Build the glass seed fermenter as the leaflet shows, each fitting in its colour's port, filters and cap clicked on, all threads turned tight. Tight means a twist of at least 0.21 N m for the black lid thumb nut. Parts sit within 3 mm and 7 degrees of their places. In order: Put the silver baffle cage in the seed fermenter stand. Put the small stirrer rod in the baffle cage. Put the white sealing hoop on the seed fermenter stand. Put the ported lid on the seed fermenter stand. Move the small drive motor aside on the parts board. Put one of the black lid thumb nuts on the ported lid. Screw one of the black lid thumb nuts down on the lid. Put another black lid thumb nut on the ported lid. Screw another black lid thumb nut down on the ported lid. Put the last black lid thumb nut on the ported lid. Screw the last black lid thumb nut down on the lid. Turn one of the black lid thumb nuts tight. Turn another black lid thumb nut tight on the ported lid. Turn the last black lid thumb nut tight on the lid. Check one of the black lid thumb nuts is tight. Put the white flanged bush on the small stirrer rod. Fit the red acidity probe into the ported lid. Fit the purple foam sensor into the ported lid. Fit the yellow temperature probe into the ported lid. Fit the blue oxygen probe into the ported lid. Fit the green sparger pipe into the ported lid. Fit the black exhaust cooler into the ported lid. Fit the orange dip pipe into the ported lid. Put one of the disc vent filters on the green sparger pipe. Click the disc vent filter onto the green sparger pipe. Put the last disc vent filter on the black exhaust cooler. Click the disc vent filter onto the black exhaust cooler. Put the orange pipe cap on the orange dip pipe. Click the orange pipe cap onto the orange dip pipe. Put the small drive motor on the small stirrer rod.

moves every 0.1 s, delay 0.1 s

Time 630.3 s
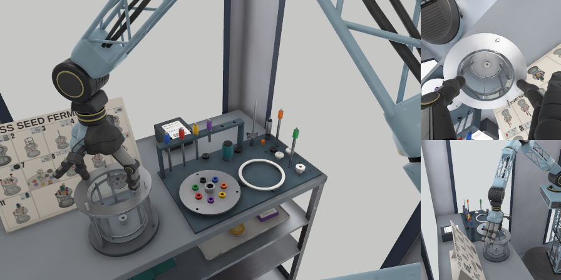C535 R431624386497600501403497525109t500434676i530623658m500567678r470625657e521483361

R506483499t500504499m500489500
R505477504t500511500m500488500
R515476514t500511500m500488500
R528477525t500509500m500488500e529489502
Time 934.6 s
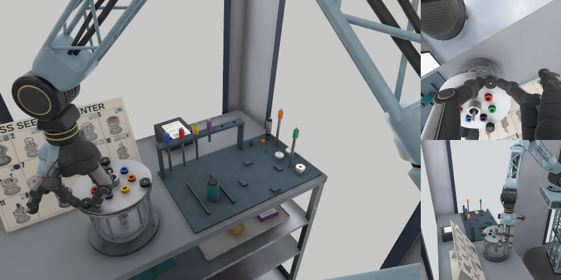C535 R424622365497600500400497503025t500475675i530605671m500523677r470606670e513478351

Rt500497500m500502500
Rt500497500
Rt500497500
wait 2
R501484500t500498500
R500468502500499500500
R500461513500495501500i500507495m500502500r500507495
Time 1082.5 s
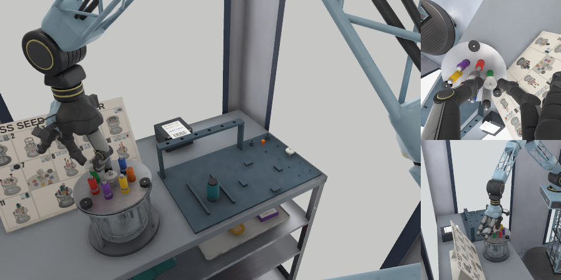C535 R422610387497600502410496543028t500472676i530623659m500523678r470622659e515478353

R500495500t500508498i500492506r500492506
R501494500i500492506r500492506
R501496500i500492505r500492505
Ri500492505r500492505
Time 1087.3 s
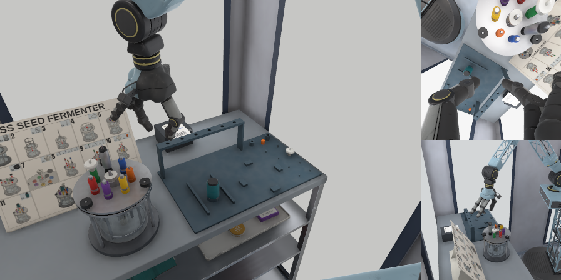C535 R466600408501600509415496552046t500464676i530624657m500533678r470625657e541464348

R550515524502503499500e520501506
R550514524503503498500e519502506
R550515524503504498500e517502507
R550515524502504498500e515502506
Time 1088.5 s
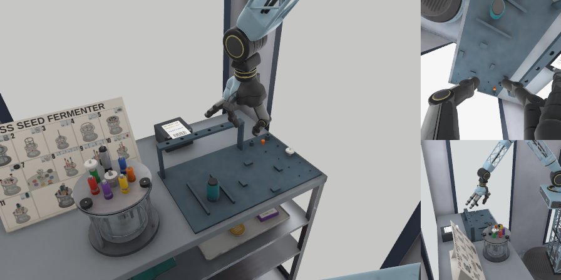C535 R529619439509598516423497563046t500464676i530624657m500533678r470625657e564470359

R551514524503504498500
R550514523502503498500
R550515523502503498500
R550515525503503498500
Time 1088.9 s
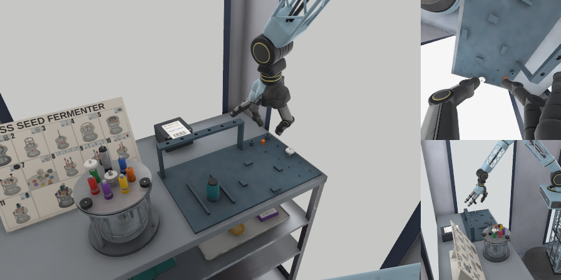C535 R550625449513598518426497567046t500464676i530624657m500533678r470625657e570475364

R548517523503503498500
R535527518502502498500e511521518
R521540511
R509544508
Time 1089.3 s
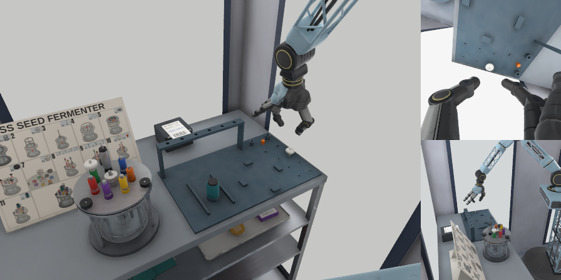C535 R567635458515597520428497570046t500464676i530624657m500533678r470625657e576483371

R505539507
R504529505
R503520504
R502512502
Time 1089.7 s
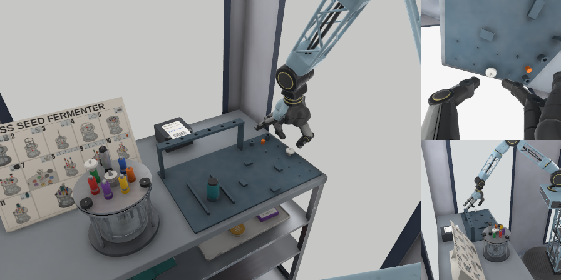C535 R569649461516597520428497569046t500464676i530624657m500533678r470625657e574492378

R500507501
R500505501
hold
R500501500
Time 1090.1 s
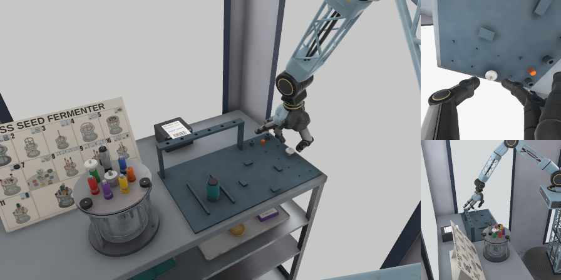C535 R570652462516597521428497569046t500464676i530624657m500533678r470625657e574494379

hold
hold
hold
R502508502t500501500m500499500
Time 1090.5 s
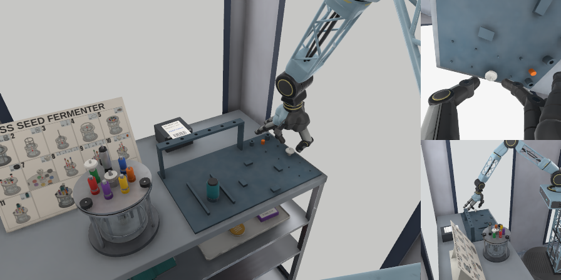C535 R570653461516597521428497569046t500464676i530624657m500533678r470625657e573494379

R503516504
R503519504
R502514503
R502508502
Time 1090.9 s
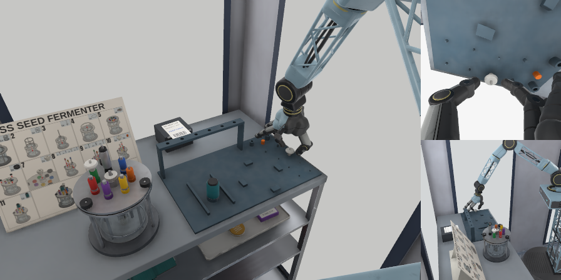C535 R571658463516597520428497570044t500465676i530624657m500533678r470625657e573498382

R501505501
R500504501
R500503500
hold
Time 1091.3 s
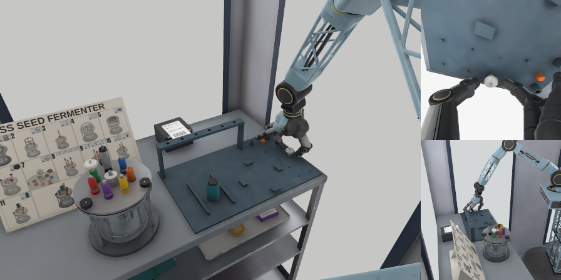C535 R571660463516597521428497569044t500465676i530624657m500533678r470625657e573500383

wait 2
R500499500t500502500m500498500
Rt500505500m500494500
Rt500505500
R500500500t500505500m500494500
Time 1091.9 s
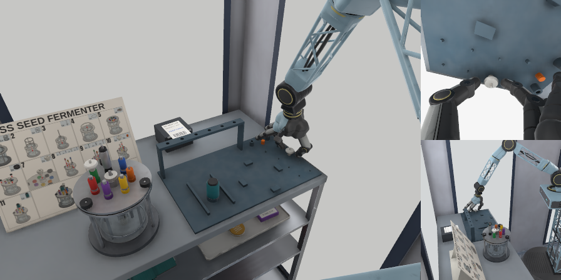C535 R571661463516597521428497569039t500467676i530624657m500530678r470625657e573500383

Rt500505500m500494500
Rt500505500m500494500
Rt500505500m500498500
Rt500502500m500497499
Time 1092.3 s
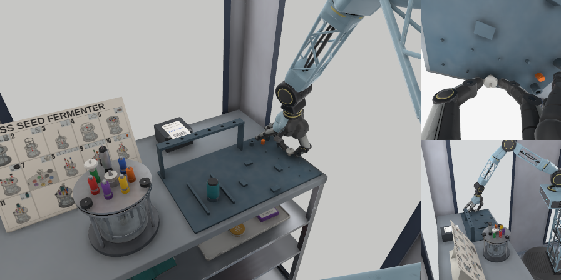C535 R571661463516597521428497569030t500472676i530624657m500525679r470625657e573500383

Rt500504498i500497503m500492497r500497503
Rt500506497i500493506m500487495r500493506
R500498500t500507497m500487495r500493506
R499488499t500508498i500492506m500487496r500492506
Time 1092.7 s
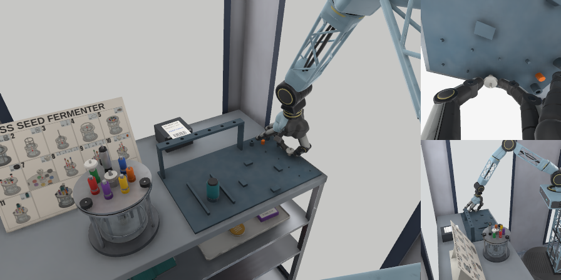C535 R571661463516597521428497569028t500473676i530621661m500524678r470621661e573500383

R498476497i500492506m500488497r500492506
R495462494i500492506r500492506
R493453491i500492505r500492505
R492446490i500492505r500492505e507464473
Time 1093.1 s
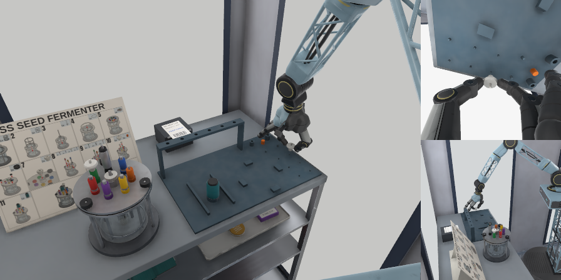C535 R570652462516596521428497569027t500473676i530613667m500523678r470613667e573494379

R490446490i500492505r500492505
R481455488i500492505r500492505
R466466484
R454476480499501500500
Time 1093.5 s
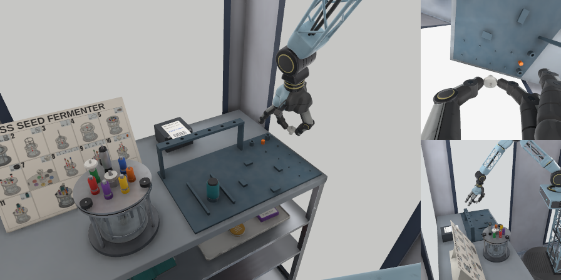C535 R566631458516596521428496569027t500473676i530603672m500523678r470604673e574479368

R450481478
R450484477
R449485477e476487486
R449484478e478488486
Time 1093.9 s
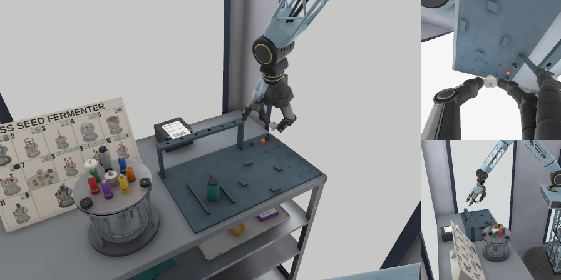C535 R546623449516596521429497570027t500473676i530600674m500523678r470600675e563472361

R449484478e477489486
R450484477e477490486
R449485477e477491486
R449484477e478492487
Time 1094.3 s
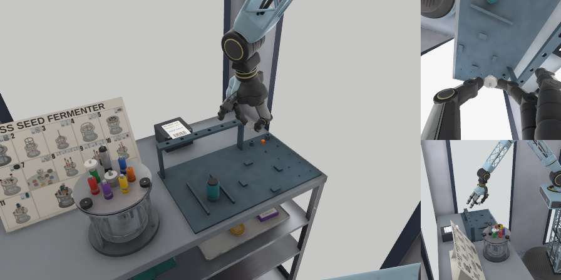C535 R526616439516596521429497570027t500473676i530600675m500523678r470600675e554467355

R449485477e478493488
R449484477e479494488
R449484478e479496488
R449484477e480497489
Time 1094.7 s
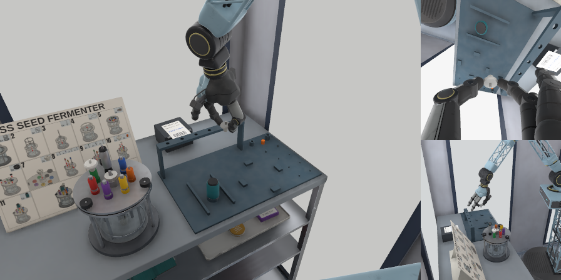C535 R502609429516596521429497570027t500473676i530600675m500523678r470600675e543463348

R449485477
R450484478500501500500
R450484478
R449484477
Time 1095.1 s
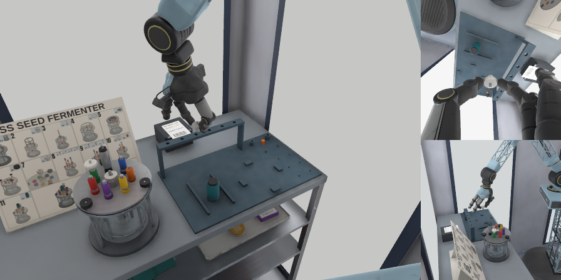C535 R482603419516596521429497571027t500473676i530600675m500523678r470600675e534462344

R449484477
R449484477
R450484478
R450485478e480506496
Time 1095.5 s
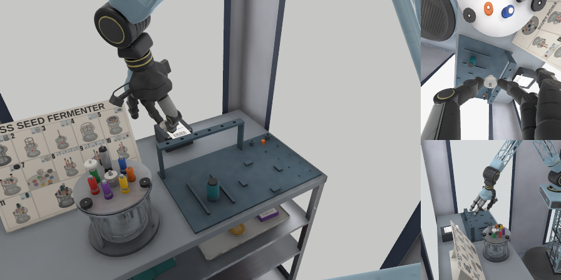C535 R464597411516596521429497571027t500473676i530600675m500523678r470600675e527463341

R449485478e479507497
R449485477e477508497
R450485477
R456488480
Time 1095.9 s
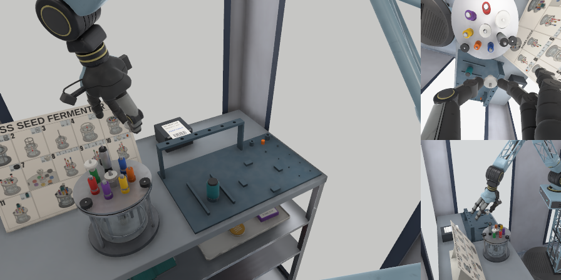C535 R443591402516596521430497571027t500473676i530600675m500523678r470600675e518465339

R465494484
R479503491
R491511496
R499512500
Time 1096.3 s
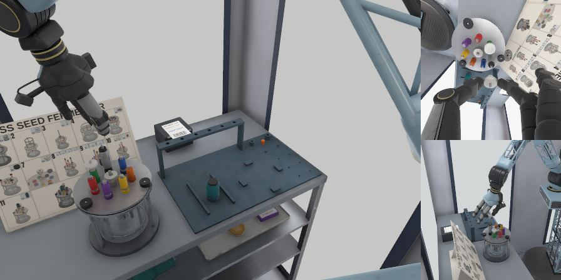C535 R428589394516596521430497571027t500473676i530600675m500523678r470600675e509470338

R501508500
R501504500
R500502500
hold
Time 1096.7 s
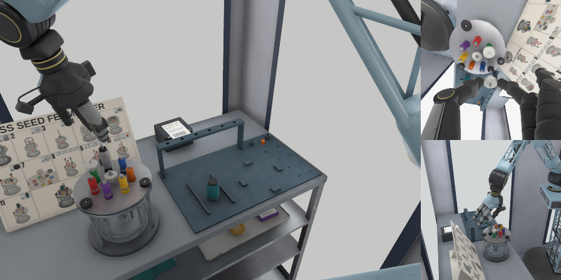C535 R428592394516597521429497571027t500473676i530600675m500523678r470600675e509470338

hold
hold
R500506501498500499500
R500511502497500499500
R499513502
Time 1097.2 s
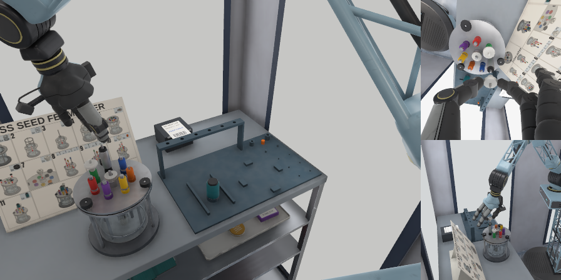C535 R428593394516597520429497571027t500473676i530600675m500523678r470600675e508471339

R500509501
R500506499500500500500
R500506500
R500506500
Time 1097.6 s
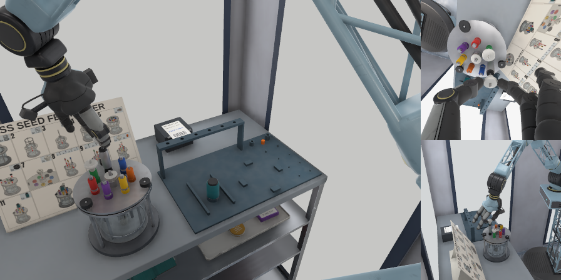C535 R427597395517597518429499571027t500473676i530600675m500523678r470600675e507473341

R501504500
R501502500
R501502500
hold
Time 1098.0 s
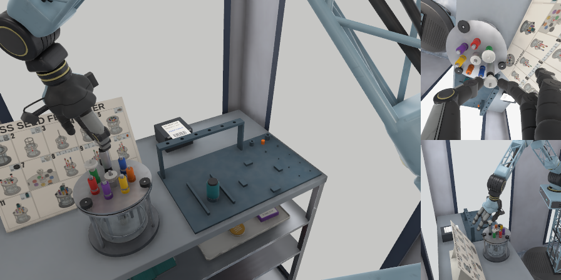C535 R427599395517597518429499571027t500473676i530600675m500523678r470600675e506474341

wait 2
Rt500506498m500491498
Rt500502499m500497499
Rt500499500m500501500
hold
Rt500499500m500501500
Rt500499500
Rt500496500m500503500
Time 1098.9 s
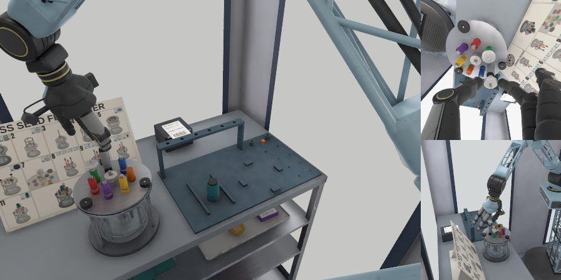C535 R427599395517597518429499571031t500471676i530600675m500525678r470600675e506474341

Rt500493500i500508495m500507500r500508495
Ri500514491r500514491
Rt500497500i500519487m500504500r500518487
R500499500i500515489r500515490
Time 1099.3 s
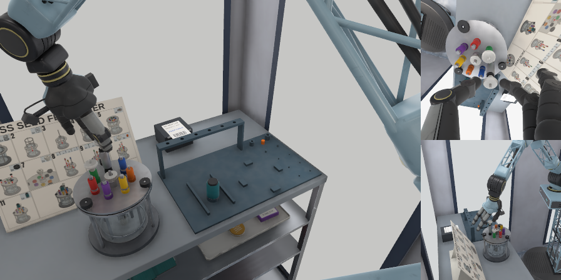C535 R427599395517597518429499571042t500465676i530609669m500531678r470608669e506474341

R500494500499500501500t500501500i500512491r500512491
R501488500497500504500i500507494r500508494
R502487501494500508500r500504496
R503491501491500511500i500502498r500502498
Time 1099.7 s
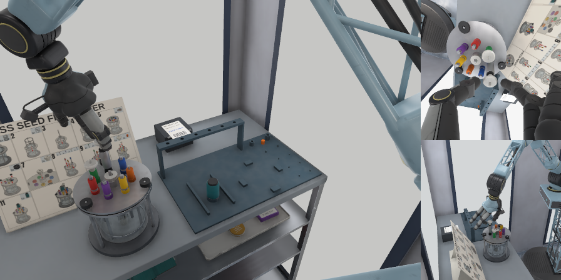C535 R427596395514598515429499571043t500466676i530623659m500532678r470623658e510472342

R502494502492500510500
R501496501493500508500
R500497499495500506500r500505496
R501499500497501505500
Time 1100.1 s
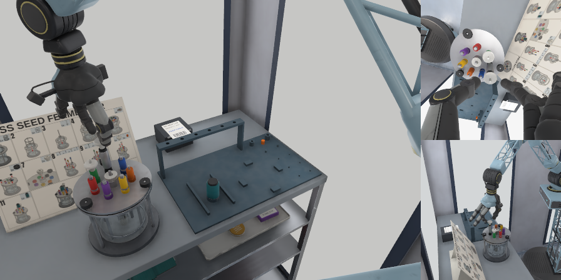C535 R428594395502600505429497571042t500466676i530624657m500532678r470622660e518471346

R501499500498500503500r500503497
R501499500498500502500
hold
hold
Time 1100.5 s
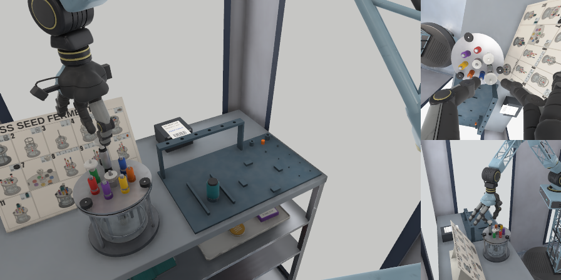C535 R428594395498600502430497571042t500466676i530624657m500532678r470625656e520471347

hold
Rt500502500m500498500
Rt500506500m500494500
Rt500509500m500491500
Rt500511500m500489500
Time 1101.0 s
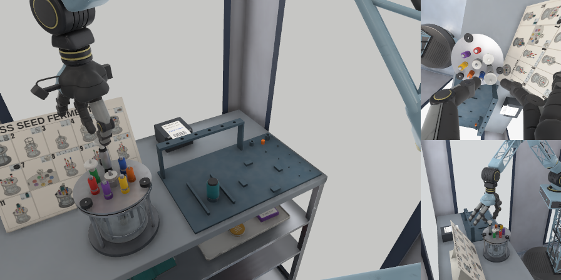C535 R428594395497600502430497571037t500469676i530624657m500529678r470625656e520471347

Rt500512500m500488500
Rt500503499m500495498r500499501
Rt500509497i500495504m500486495r500495505
Rt500502500i500501500m500498500r500500501
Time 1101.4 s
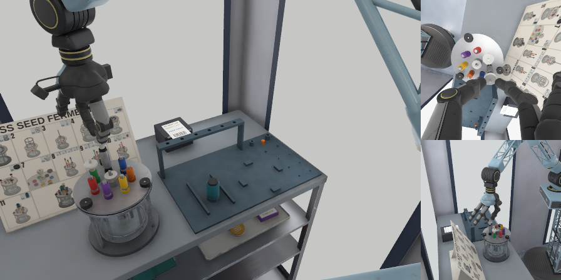C535 R428594395497600502430497571016t500479676i530624657m500517677r470625657e520471347

Rt500501500m500500501
Rt500506498i500498502m500493497r500499501
Rt500499501i500501499m500501501r500501499
Rt500500501m500499500
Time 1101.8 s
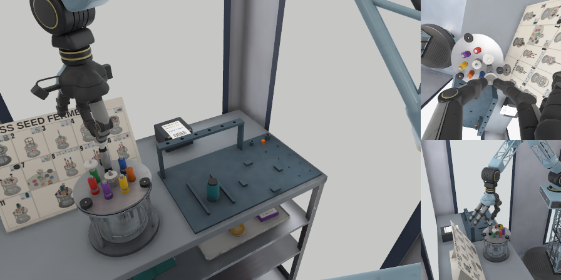C535 R428594395497600502430497571005t500483674i530623659m500511676r470623659e520471347

Rt500505499i500498502m500493498r500499500
Rt500499501i500502499m500503502r500502498
Rt500502500i500501500m500498500r500502498
R500504500t500498501i500502498m500507503
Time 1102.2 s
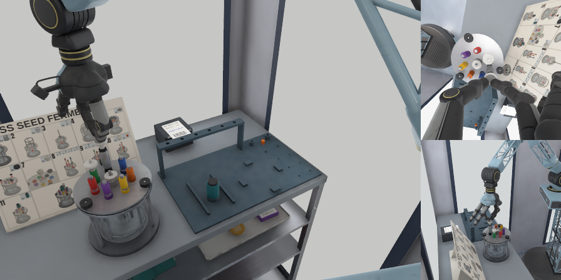C535 R428594395497600502430497571001t500484675i530623658m500508675r470620661e520471347

R500508500m500504501r500505496
R501510500i500501499
R501509500
R501510499m500503502r500501499
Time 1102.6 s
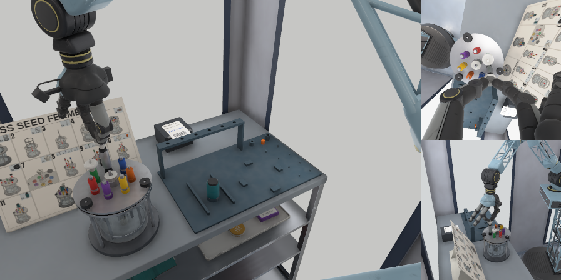C535 R428595395497600502430496571006t500483675i530625657m500512676r470624658e520471348

R501511500t500501500m500502501
R501512500t500505498i500496503m500494498r500497503
R501513500t500511496i500493506m500485495r500493506
Rt500517493i500493506m500476490r500493506
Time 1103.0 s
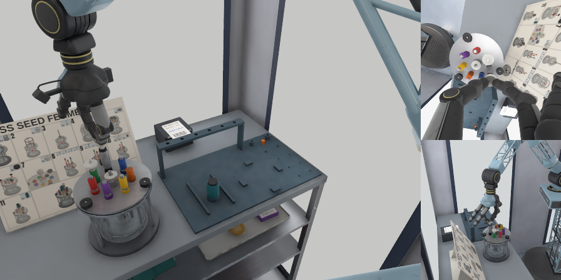C535 R428596395497600503430496571005t500484675i530623658m500513675r470624658e520471348

Ri500492506m500478490r500492506
Rt500513495i500492506m500486494r500492506
Rt500509497i500492506m500491497r500492506
Rt500505499i500492505m500497500r500492505
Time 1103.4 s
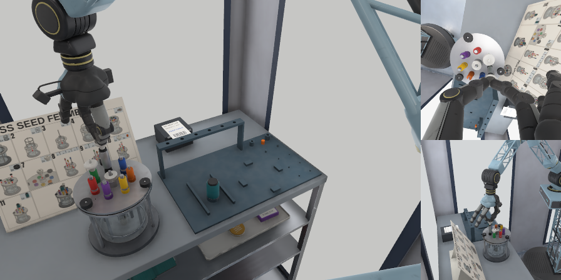C535 R428596395498600502430497571000t500485674i530615665m500508674r470615665e519472348

R500512501t500502500i500495503m500501502r500497502
R500514501i500500499r500500499
Ri500504497r500504497
R500515501i500506497r500504497
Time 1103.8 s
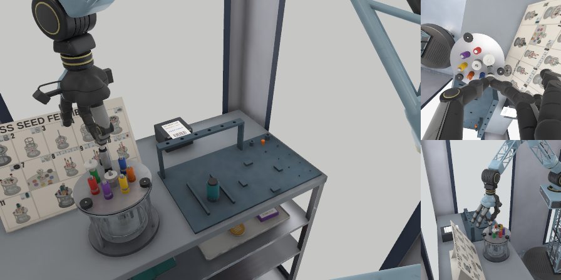C535 R428596395498600502430497571000t500485674i530608669m500508674r470610668e519472348

hold
Ri500503498r500503498
Ri500503497
Ri500504496r500502499
